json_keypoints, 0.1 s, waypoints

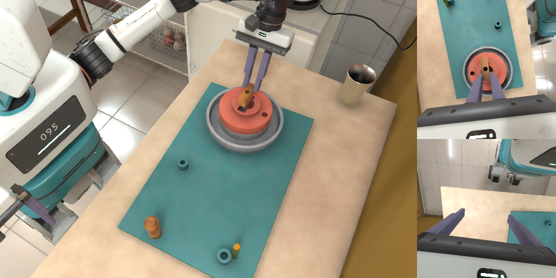R 323 -216 1223, 0 0 -100, 0 100 0, 128. L 464 412 1175, 2 -27 -96, -100 -7 0, 21. Camera 699 -155 1837, -30 45 -84, 83 55 0
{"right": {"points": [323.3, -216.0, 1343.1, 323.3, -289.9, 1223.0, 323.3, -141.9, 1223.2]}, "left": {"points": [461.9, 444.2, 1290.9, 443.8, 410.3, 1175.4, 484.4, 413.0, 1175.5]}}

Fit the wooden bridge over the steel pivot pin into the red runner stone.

{"right": {"points": [323.3, -216.0, 1343.1, 323.3, -289.9, 1223.1, 323.3, -141.9, 1223.2]}, "left": {"points": [461.5, 452.2, 1285.2, 453.1, 419.9, 1169.5, 473.1, 421.1, 1169.4]}}
